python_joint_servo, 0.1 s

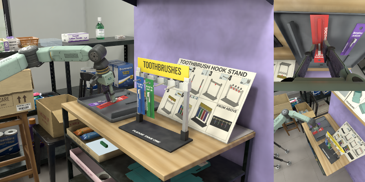R joints -35 103 88 86 91 85 122, 855 -72 915, 28 4 -96, -12 99 1, 22. Torso joints 619. Base. Camera 304 -1253 1350, 49 82 -29, 86 -51 0
arm.servo_j([-0.617, 1.804, 1.528, 1.493, 1.594, 1.483, 2.127])
arm.gripper.move(0.022)
torso.move(0.619)
base.move(0.000, 0.000, 0.000)

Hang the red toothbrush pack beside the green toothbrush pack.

arm.servo_j([-0.609, 1.854, 1.544, 1.673, 1.724, 1.421, 1.892])
arm.gripper.move(0.020)
